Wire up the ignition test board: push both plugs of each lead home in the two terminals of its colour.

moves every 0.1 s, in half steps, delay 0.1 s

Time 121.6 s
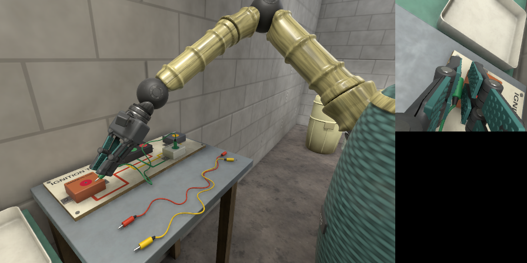C521 R443565361453575454414472543012e562464442

R503476558544466502500e499500498
R504480560544466502500e496496493
R504484560545466501500e494492490
R506488559545466501500e491492484
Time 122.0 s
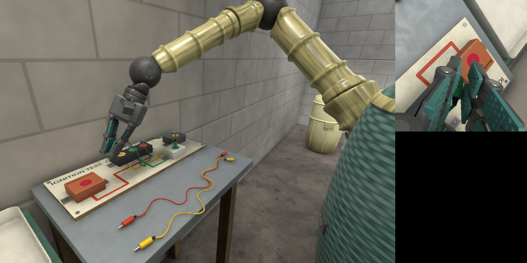C521 R444560374461587469408462509012e566461442

R506492559545468501500e491492481
R506494559545466501500e490490479
R506498559545466501500e489488478
R507502557545466501500
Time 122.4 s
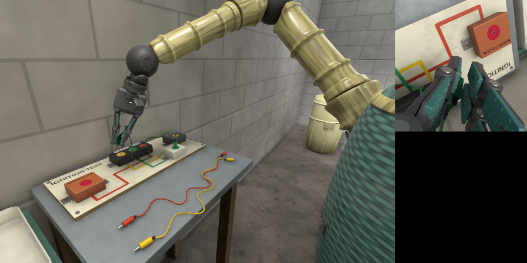C521 R445557388466593490410464474012e568457439

R509506556544466502500
R509508556544466502500
R509514553545466501500e486490475
R506518550545466501500
